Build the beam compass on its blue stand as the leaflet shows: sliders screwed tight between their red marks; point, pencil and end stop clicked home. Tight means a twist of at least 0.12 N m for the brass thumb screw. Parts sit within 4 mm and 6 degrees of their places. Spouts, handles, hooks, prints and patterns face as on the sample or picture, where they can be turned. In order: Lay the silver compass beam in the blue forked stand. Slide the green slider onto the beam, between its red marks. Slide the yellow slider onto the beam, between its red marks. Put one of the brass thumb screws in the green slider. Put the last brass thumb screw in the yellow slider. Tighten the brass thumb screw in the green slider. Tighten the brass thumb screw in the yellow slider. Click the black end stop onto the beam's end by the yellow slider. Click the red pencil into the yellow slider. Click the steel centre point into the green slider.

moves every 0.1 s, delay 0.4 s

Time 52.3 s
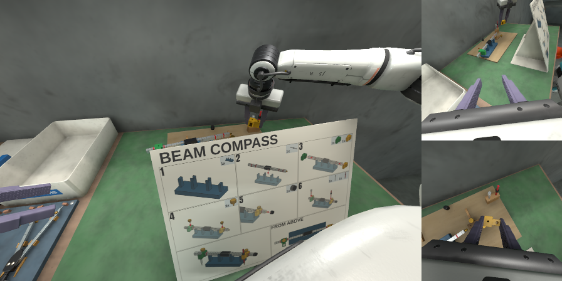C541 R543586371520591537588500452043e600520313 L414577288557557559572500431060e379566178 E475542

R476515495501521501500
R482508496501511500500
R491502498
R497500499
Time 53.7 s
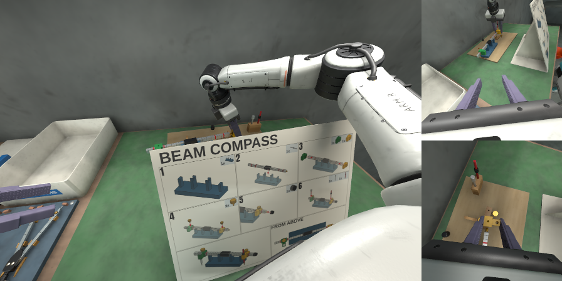C541 R528598370540591513531500405043e566523326 L414577288557557559572500431060e379566178 E475542

R494500499
R495500499
R496500498
hold
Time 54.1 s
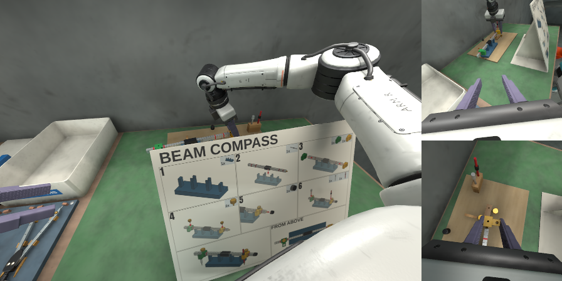C541 R526598369540591513531500405043e564523326 L414577288557557559572500431060e379566178 E475542

R499500500
hold
hold
R494500498
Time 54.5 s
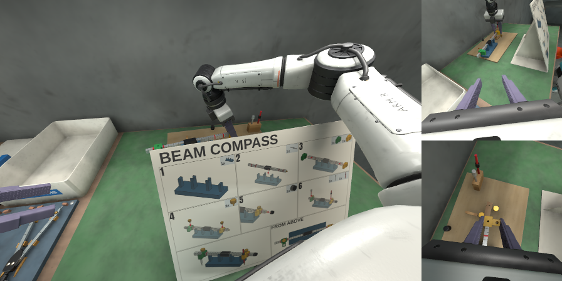C541 R523598368540591513531500405043e562523327 L414577288557557559572500431060e379566178 E475542

R487500496
R482500495
R481500494
R482500494
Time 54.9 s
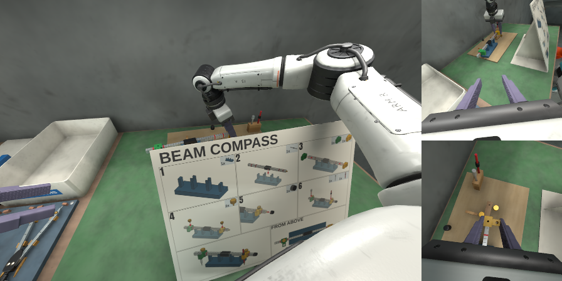C541 R523598368540591513531500405043e562523327 L414577288557557559572500431060e379566178 E475542

R483500494
R487500496
R493500498
R497500499
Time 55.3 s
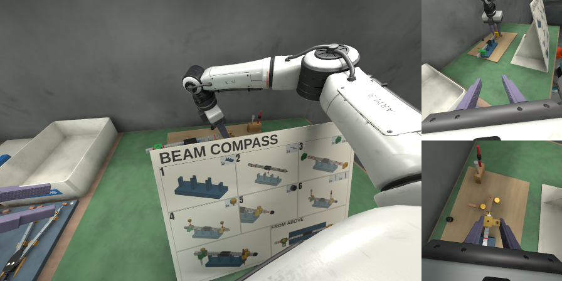C541 R515598366540590513531500405043e557524327 L414577288557557559572500431060e379566178 E475542

hold
hold
hold
R499500500
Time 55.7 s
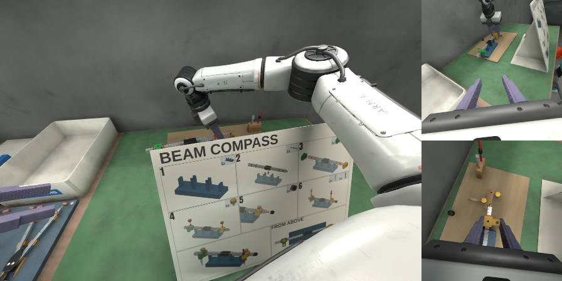C541 R511598364540590513531500405043e552524327 L414577288557557559572500431060e379566178 E475542

hold
hold
R499499500
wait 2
R500500500e499495499
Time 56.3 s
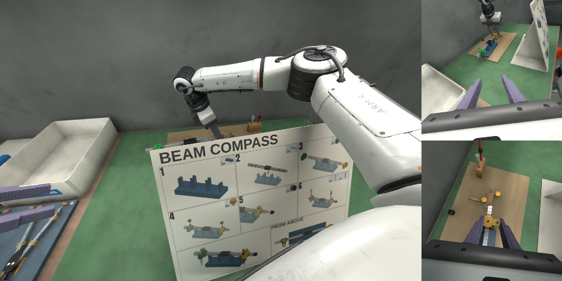C541 R510598364540591513531500405043e551524327 L414577288557557559572500431060e379566178 E475542

Re497487497
Re494481495
Re492479493
Re490478492
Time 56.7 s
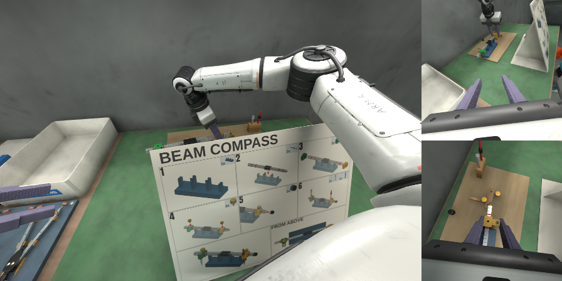C541 R510598364540591513531500405043e551524326 L414577288557557559572500431060e379566178 E475542

R500500499e489478491
Re488480491
R500500500e486482490
Re487484490
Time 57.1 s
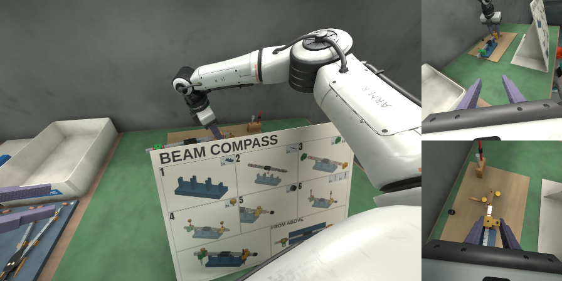C541 R510598364540591513531500405043e548517325 L414577288557557559572500431060e379566178 E475542

hold
hold
hold
R500500500500500500514
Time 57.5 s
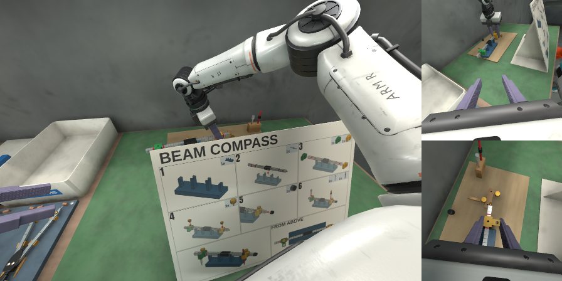C541 R510598364540591513531500405043e543508320 L414577288557557559572500431060e379566178 E475542

hold
hold
hold
R500497500
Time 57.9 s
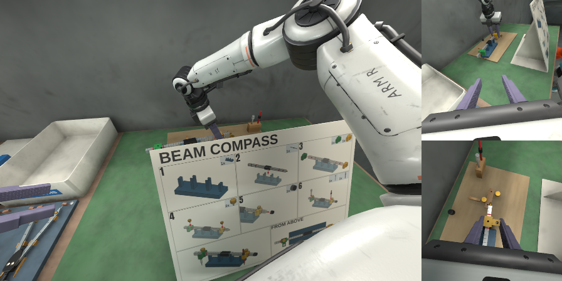C541 R510598364540591513531500405043e541506319 L414577288557557559572500431060e379566178 E475542

R499489499
R498479500e509498501
R499469502499498502500e518498503
R505467506497496506482e529499504
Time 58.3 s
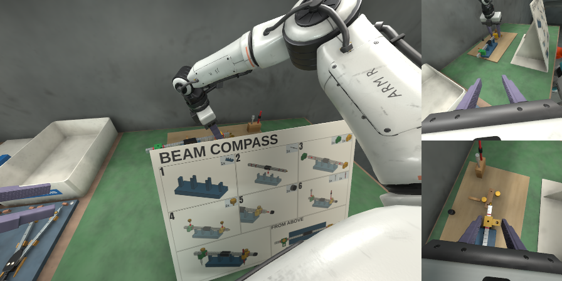C541 R510598364540591513531500405057e541506319 L414577288557557559572500431060e379566178 E475542

R514471514495491511500e546504506
R523482521493487516500
R527497524492486518500
R524513522492487517500
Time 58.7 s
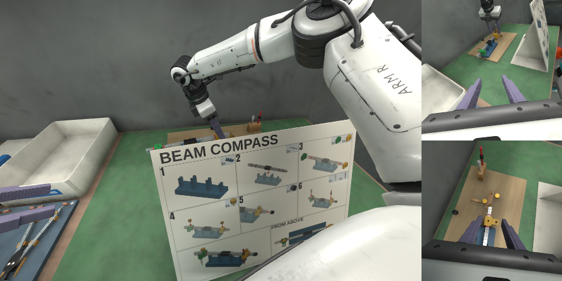C541 R509590364539591513532500405057e545505320 L414577288557557559572500431060e380566178 E475542

R517530516493490512500
R511539510495493507500
R508538507497495505500
R506529505498497504500
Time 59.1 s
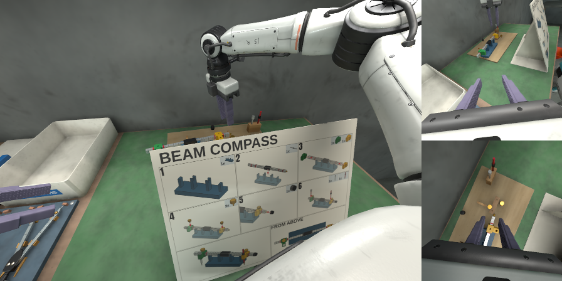C541 R518582372516598508548500412039e567508322 L414577288557557559572500431060e379566178 E475542

R504517503
R501508501500499501500
hold
R500501500
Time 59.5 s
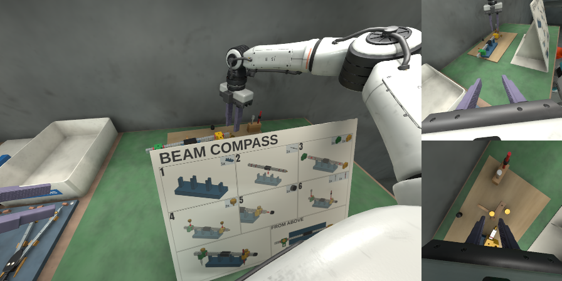C541 R524596377502600501558499419039e575518324 L414577288557557559572500431060e380566178 E475542

hold
hold
R501509500
R501519500
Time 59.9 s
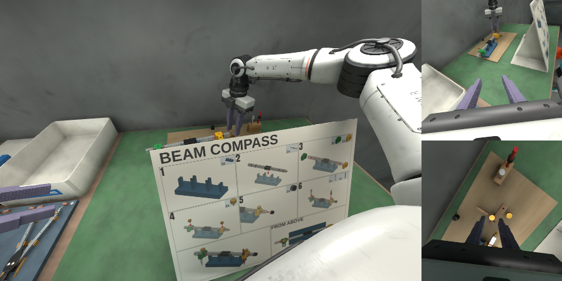C541 R525601378500600500560500420039e576521324 L414577288557557559572500431060e379566178 E475542

R501522500
R500518500
R500510500
R500503500
hold
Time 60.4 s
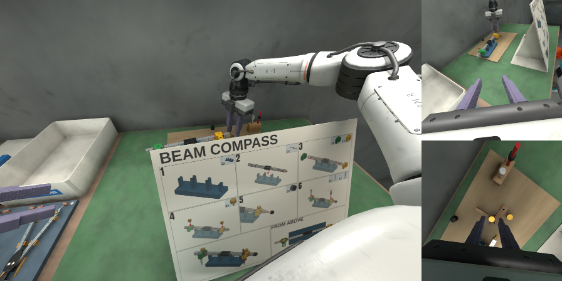C541 R525606378500600500560500420039e576523325 L414577288557557559572500431060e379566179 E475542

R500500500500500500461
hold
hold
hold
hold
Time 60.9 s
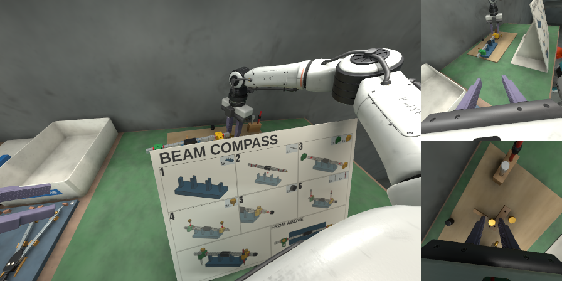C541 R525610378500600500560500420039e575525325 L414577288557557559572500431060e379566178 E475542

hold
hold
hold
R500490500
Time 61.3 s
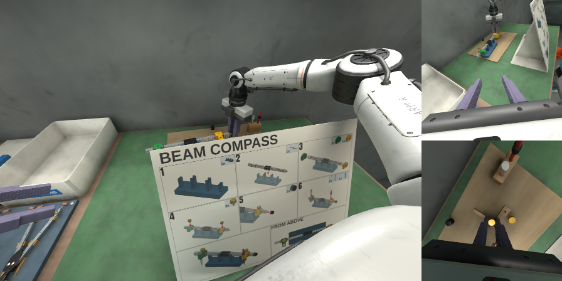C541 R525610378500600500560500420019e575525325 L414577288557557559572500431060e379566178 E475542

R500477500
R498464499
R494456497
R486455494e491477496
R477460491
R466473486
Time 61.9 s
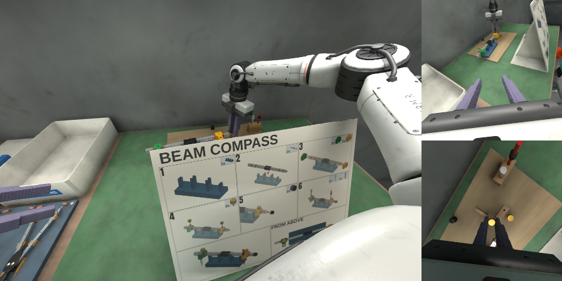C541 R525604378500600500560500420019e576523325 L414577288557557559572500431060e379566178 E475542

R457487482
R454495481
R453497481
R452498481
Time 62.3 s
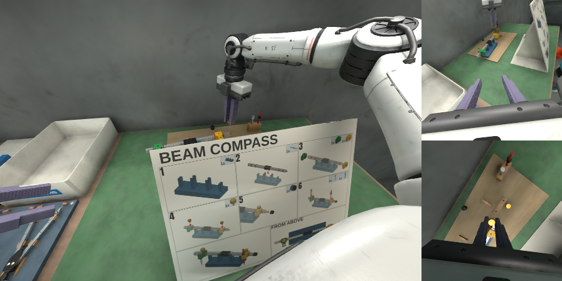C541 R517586375500600500560500420019e573514323 L414577288557557559572500431060e379566179 E475542

R453499481
R453501481
R453503481500500500500
R453504481
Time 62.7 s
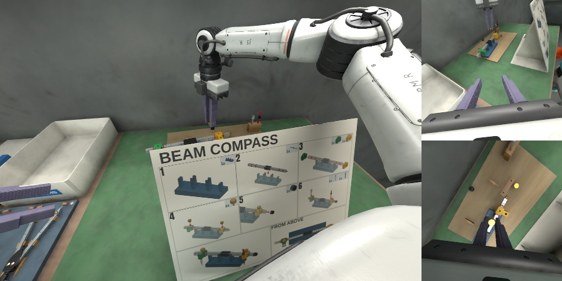C541 R497583366500600500560500420019e560511323 L414577288557557559572500431060e379566178 E475542

R453504481
R453503481
R455502482
R462507485
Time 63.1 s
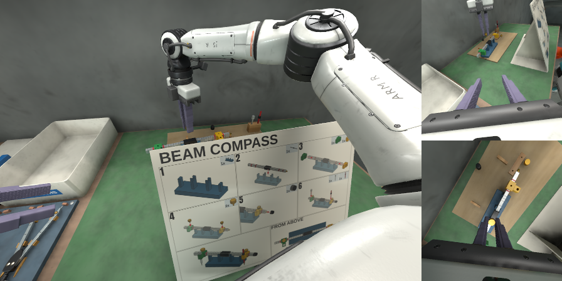C541 R477584358501600500560499420019e544512322 L414577288557557559572500431060e379566178 E475542

R472513489
R486512495
R496507499
R500503501
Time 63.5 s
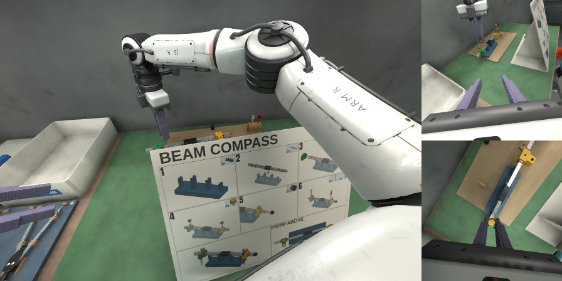C541 R457585349501600499560499420019e526515317 L414577288557557559572500431060e379566179 E475542

hold
R501500500
hold
hold
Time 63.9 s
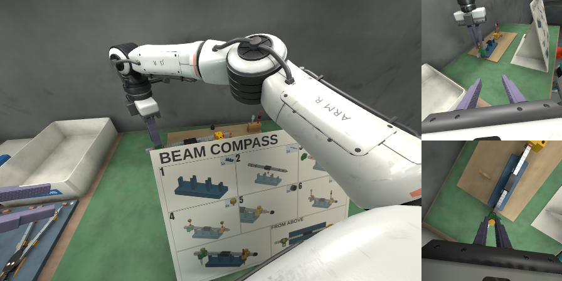C541 R451590347500600500560500420019e519519315 L414577288557557559572500431060e379566178 E475542

hold
R500501500
R500504500
R501506500501500500500
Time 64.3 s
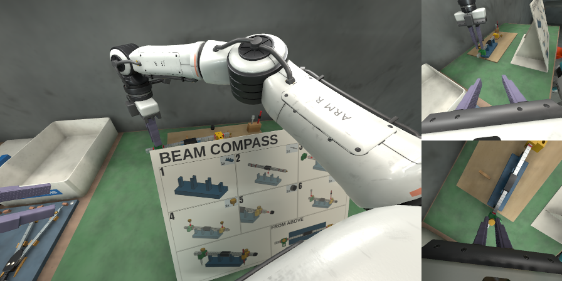C541 R451590347500600500560500420019e519519315 L414577288557557559572500431060e379566178 E475542

R501506500
R500504499
hold
hold
hold
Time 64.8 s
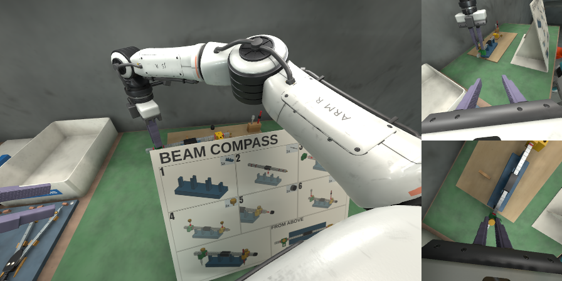C541 R452591347500600501560500420019e520519315 L414577288557557559572500431060e379566178 E475542

hold
hold
hold
hold
R500500499499500500513
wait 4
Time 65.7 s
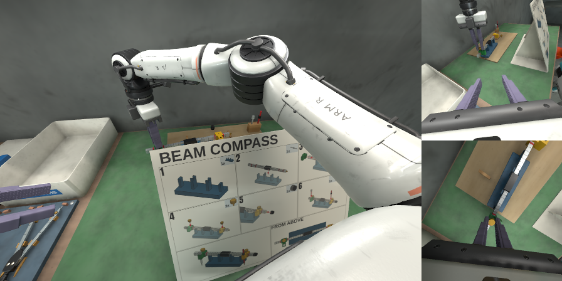C541 R452592347500600501560501420019e520520315 L414577288557557559572500431060e379566178 E475542

hold
R500495500 L500500502499497500475
R500484500 L500501505497491501500
R503473501501497500507 L501502509494483503500
R510466502500491500500 L501503512492476504500
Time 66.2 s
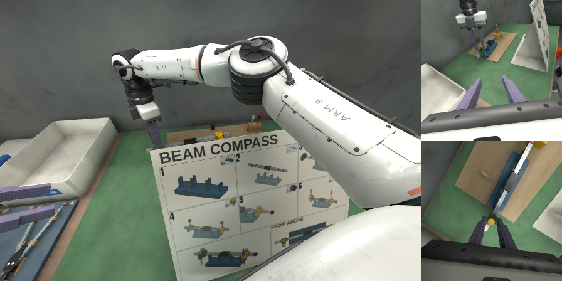C541 R452592347500600500560500420032e520520315 L414577288557557559572500431060e379566178 E475542

R522465505500481500500 L502503514491472504500
R534468509500469500500 L502504514491470504500
R543472512500460500500e541481510 L501503515490469503500
R547476512499456500500e543485509 L500502515490467502500
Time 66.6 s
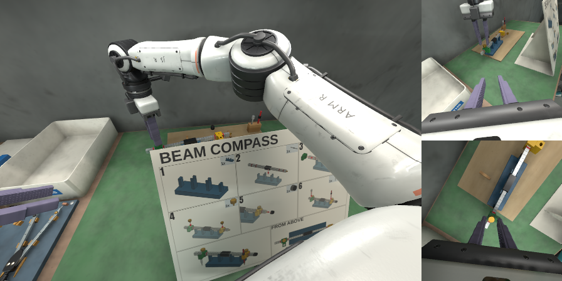C541 R452586347500600500561500421032e520517315 L414578290547562563581498441035e378562177 E475542

R548480512499454500500 L500502514489466500500
R550486513500452500500 L501502513489466498500
R551492513500451499500 L503502512488466497500e512489572
R551496513500451499500 L504503511488465497500e511472563
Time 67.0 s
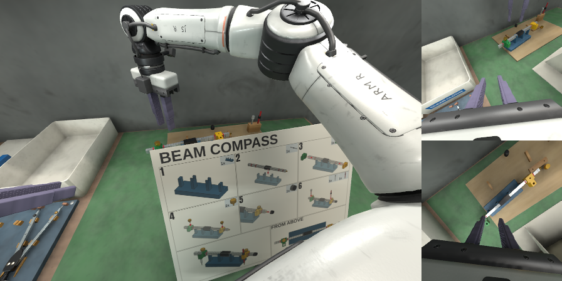C541 R465572351500600501588501453039e533509318 L414580296515573567598498481035e375561189 E475542

R551498513500452499500 L504503510489465496500e513465554
R551500512499452500500 L506503510490464493500e515465545
R550503512499451499500 L508503510491463491500e515464537
R550504513500451499500 L509503511492462490500e515463530
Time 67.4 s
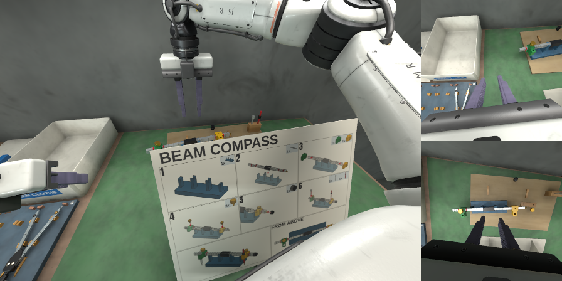C541 R487565356499600500597501523039e554507321 L415581302486584553595497531035e379564222 E475542

R550505513500451500500 L510502512494462489500e514465523
R550508512500452500500 L512502513496461487500
R543519511500459499500 L513503514497460486500e513470514
R529535508500471499500 L513503516499460486500e508461506
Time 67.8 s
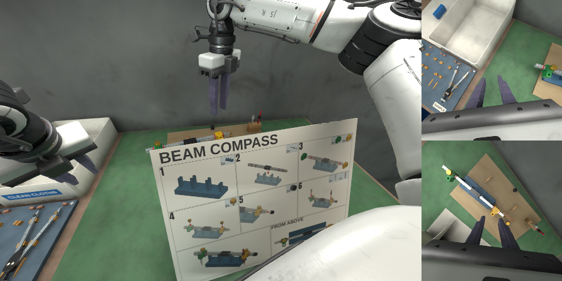C541 R509565362500600500557500582039e572510322 L418582307472592526565498576035e385548243 E475542

R517547504500482499500 L511500517502461487500e506472503
R509552502500491500500 L512501515502466488500e505493504
R504551501500495500500 L509501512502474490500e501502501
R503546501500497500500 L505501507501486494500
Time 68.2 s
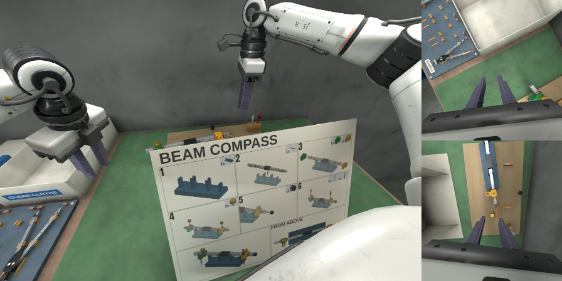C541 R530570368500600500492500600039e587516319 L423584313481598503511499599035e392536252 E475542

R502534501500498500500 L501500503501494498500
R501518500 L501500501
R500506500
R500502500
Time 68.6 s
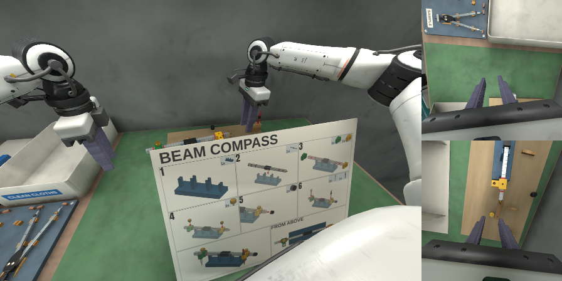C541 R535591369500600500474500596039e592525319 L428584319498600500460499592035e394529254 E475542

hold
hold
hold
Re500494499
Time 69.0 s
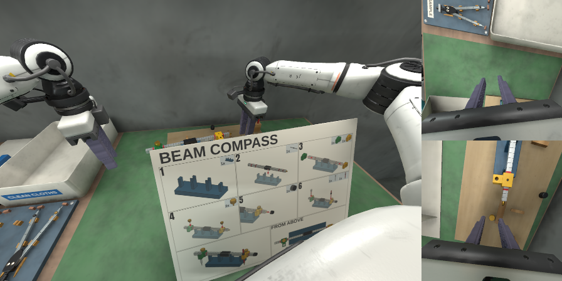C541 R536601369500600500472500596039e592529320 L428584320500600500455500589035e394529254 E475542

Re498487499
Re496483499
Re495483499
R500500500e495482498
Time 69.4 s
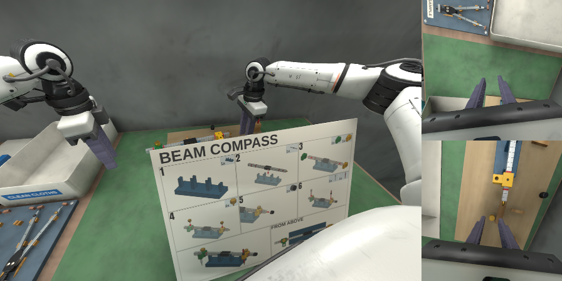C541 R536601369500600500472500596039e592529320 L428584320500600500455499590035e394529254 E475542

Re494482498
Re493482498
Re491481498
Re493485498
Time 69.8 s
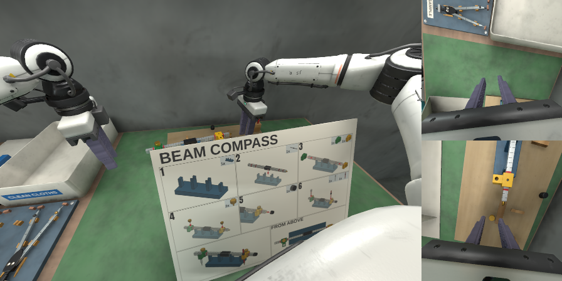C541 R536601369500600500472500596039e591522319 L428584320499600500455499590035e394529254 E475542

hold
hold
hold
R501509500
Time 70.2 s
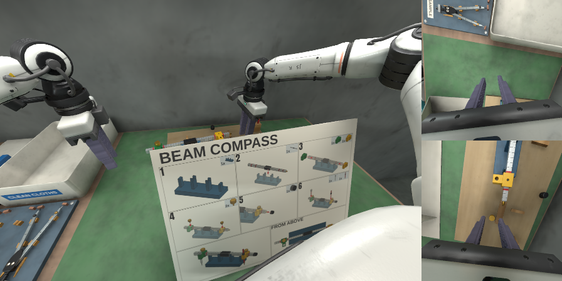C541 R536601369500600500472500596039e588514318 L428584320499600500455499590035e394529254 E475542

R501518500e503515504
R501521500500499500500e505520504
R501518501e504517503
R500510500e502510502
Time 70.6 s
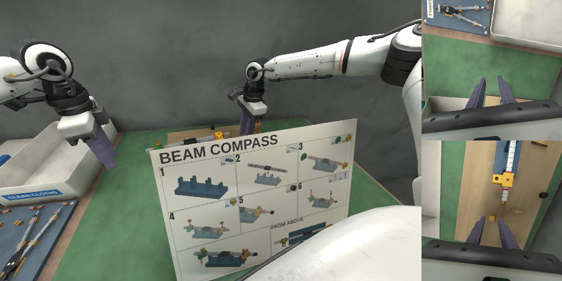C541 R536602369500600500472500596039e587513318 L428584320499600500455499590035e394529254 E475542

R499503500
hold
R500500500500500500461
hold
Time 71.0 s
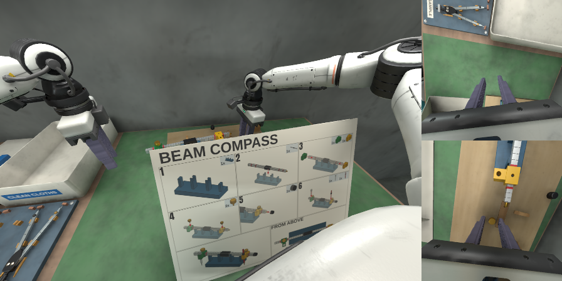C541 R536610369500600500471500596039e588519320 L428584320499600500455499590035e394529254 E475542

hold
hold
hold
hold
hold
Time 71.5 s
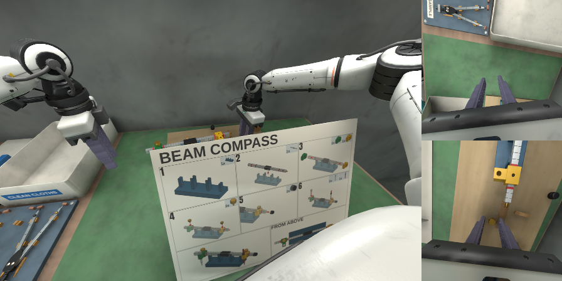C541 R536610369500600500471500596030e588520320 L428584320499600500455499590035e394529254 E475542

hold
R499490500 L507500508
R498479500500499500500e505501498 L515500517
R494468500500492500500e503498498 L523500526
R490461499500484500500e497489498 L529500533
R484456498500477500500e490482499 L532500537
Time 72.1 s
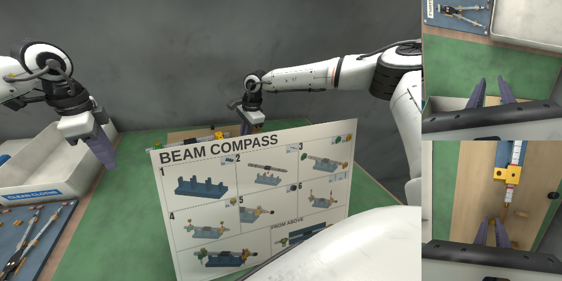C541 R537610369500600500471500596019e588520320 L428584320500600500455499589035e394529254 E475542

R480459497500472499500 L531500537
R475471497500465500500 L528500534
R472486497499459500500 L524500529
R470496497499457500500 L515500518501500500500
